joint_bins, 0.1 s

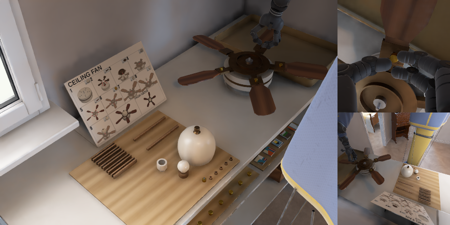R joints 90 48 -121 70 -47 11 -99, 918 -529 942, 19 11 -98, -79 -58 -22, 3, tips 0 -15 160, 15 15 161, -15 7 158. Torso joints 915. Base. Camera -250 747 1996, 64 -39 -66, -55 -84 -3

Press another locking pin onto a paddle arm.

128 128 128 128 128 128 128 0 128 128 128 128 128 128 128 128 128 128 128 128 128
